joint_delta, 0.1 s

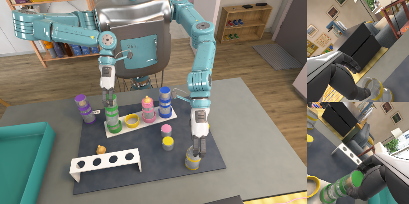R joints 128 40 -115 126 65 -86 100, 494 -193 204, 4 -13 -99, 96 -26 7, 42, tips 16 18 124, 22 75 126, 4 76 125. L joints 99 5 -97 37 76 -41 27, 762 64 155, 17 -4 -99, -95 25 -17, 54, tips 15 -12 124, 21 -81 126, 4 -81 125. Torso joints 257. Base. Camera 1061 -136 734, -68 14 -72, 25 97 -5

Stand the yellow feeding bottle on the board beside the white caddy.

R497496498500496494512486t504539486i499474493m501485495 L500499501498501500498501t500500500i500499500m500499500
